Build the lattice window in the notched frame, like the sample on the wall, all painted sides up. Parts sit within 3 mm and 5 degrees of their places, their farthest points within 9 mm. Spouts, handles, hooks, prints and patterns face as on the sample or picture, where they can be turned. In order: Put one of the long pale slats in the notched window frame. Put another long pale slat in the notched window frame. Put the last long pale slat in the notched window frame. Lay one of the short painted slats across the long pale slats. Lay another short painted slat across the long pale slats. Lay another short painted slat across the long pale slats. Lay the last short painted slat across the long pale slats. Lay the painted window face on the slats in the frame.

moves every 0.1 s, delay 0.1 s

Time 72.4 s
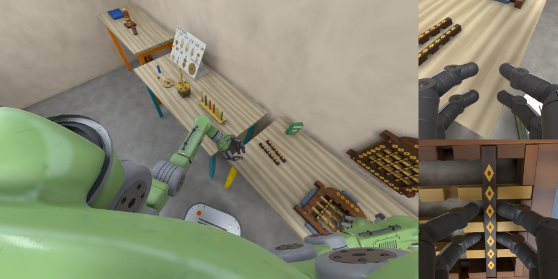C561 R659705247503600500565498424021t519481646i518518646m482517646r482481647e583629232 L540685329575557466459500409023t518520647i518481646m482481646r482519647e467626281

R499500499m500507501
Ri500503501m500506502
R499497499
R500484498
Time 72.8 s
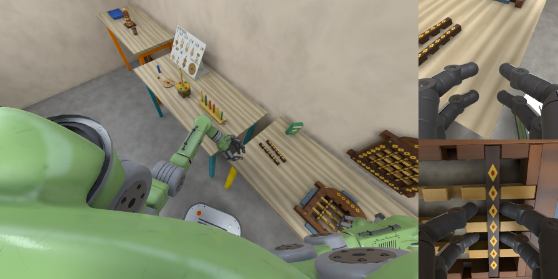C561 R659705247503600500565498424024t519481647i518521647m482520646r482481647e583629233 L540685329575557466459500409023t518520647i518481646m482481646r482519647e467626281

R499470500501499500500i500499500
R491462511501495500500i500498500m500499500
R481464524500490500500m500497500
R472475537500485500500m500496499
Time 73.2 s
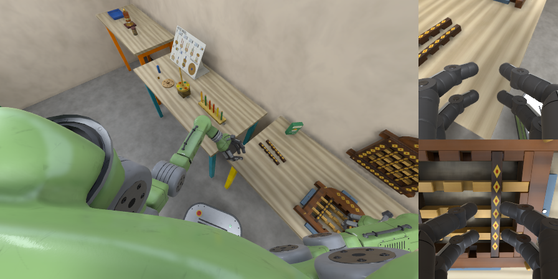C561 R656692251503600501570498429024t519481647i518520647m482522647r482481647e578626233 L539685329575557466459500409023t518520647i518481646m482481646r482519647e467626282

R467487545500481501500
R465496548500479501500
R465499549500479501500
R464501548501480501500
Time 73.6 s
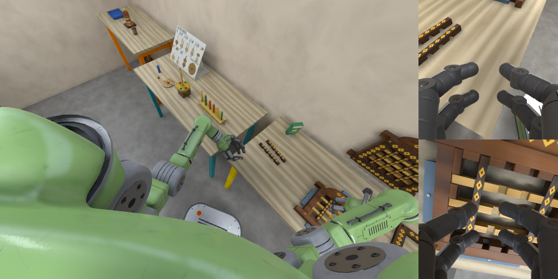C561 R644689267503600501585498448023t519481647i518520647m482520646r482481647e573626235 L540685329575557466459500409023t518520647i518481646m482481646r482519647e467626281

R464501548501480501500
R464501549501479501500
R464501549501479501500
R464501549501479501500
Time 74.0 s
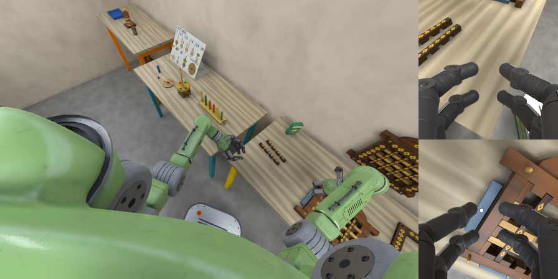C561 R630689287502600502597499474023t519481647i518520647m482520646r482481647e568626238 L540685329575557466459500409023t518520647i518481646m482481646r482519647e467626281

R464501548501479500500
R465500548501479500500
R464501548501480501500
R465500548501480501500
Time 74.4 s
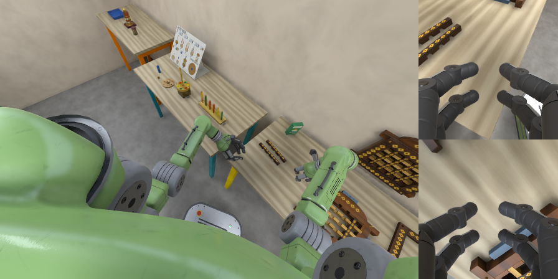C561 R613690309501600503600499507023t519481647i518520647m482520646r482481647e566625245 L540685329575557466459500409023t518520647i518481646m482481646r482519647e467626281

R465501548501479501500
R465500548501479501500
R465502548501480501500
R465505547501480500500
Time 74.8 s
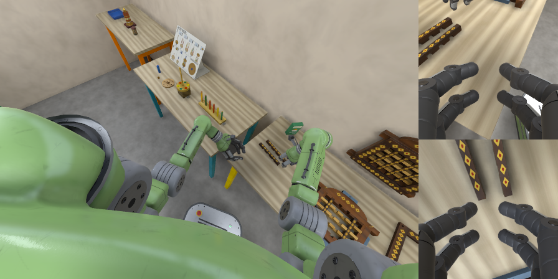C561 R599691328499600503594500535023t519481647i518520647m482520646r482481647e566624257 L540685329575557466459500409023t518520647i518481646m482481646r482519647e467626281

R467511544501481500500
R475519533501486500500
R485524520501491500500
R494518508
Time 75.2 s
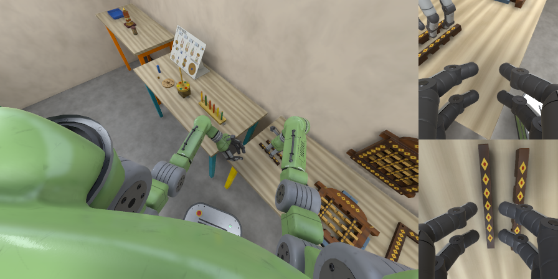C561 R589697341499600502585500553023t519481647i518520647m482520646r482481647e566622266 L540685329575557466459500409023t518520647i518481646m482481646r482519647e467626281

hold
hold
hold
hold
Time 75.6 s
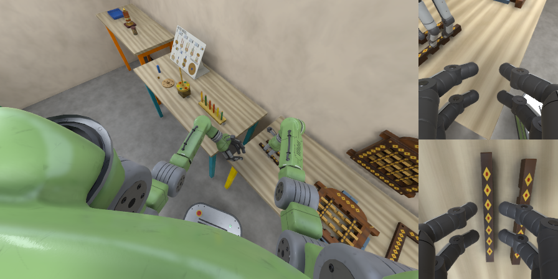C561 R588700343499600503584500554023t519481647i518520647m482520646r482481647e565623268 L539685329575557466459500409023t518520647i518481646m482481646r482519647e467626281

hold
hold
R501500499
hold
hold
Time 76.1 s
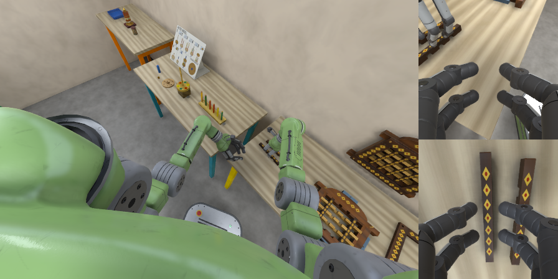C561 R588700342499600503584500554023t519481647i518520647m482520646r482481647e566623268 L539685329575557466459500409023t518520647i518481646m482481646r482519647e467626281

hold
R499506498500499501500
R499512498
R499516497
R499514497
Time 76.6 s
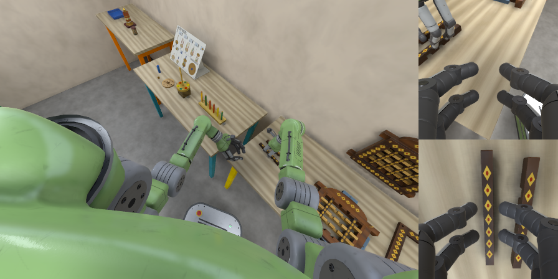C561 R588703342498600503584500555023t519481647i518520647m482520646r482481647e566624269 L540685329575557466459500409023t518520647i518481646m482481646r482519647e467626281

R499508498
hold
hold
hold
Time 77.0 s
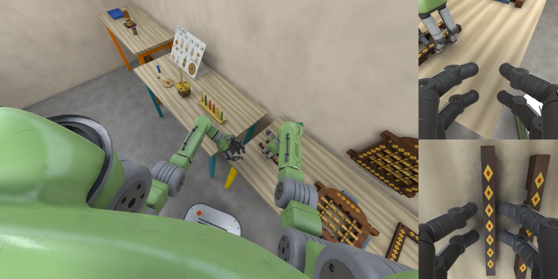C561 R588706342498600503584500555023t519481647i518520647m482520646r482481647e566625269 L539685329575557466459500409023t518520647i518481646m482481646r482519647e467626281

Rt500505500i500494500m500495500r500505500
hold
Rt500506500i500494500r500505500
Rt500506500i500494500m500495500r500505500
Rt500505500i500494500m500495500r500505500
